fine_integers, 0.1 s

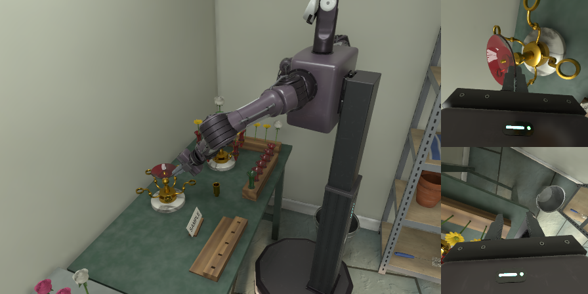R 373 -446 191, 0 0 -100, -78 -62 0, 44. L 524 348 180, 71 24 -66, -62 -22 -75, 3. Base. Camera -299 1187 984, 49 -71 -51, -83 -56 -3
37314,-44623,19089,28303,-13619,-33,4419,52401,34834,17954,-19357,13744,-6338,255,0,0,0

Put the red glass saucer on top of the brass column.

37338,-44600,19089,28307,-13620,-39,4419,52388,34858,17817,-19376,13766,-6302,1555,-7,0,2
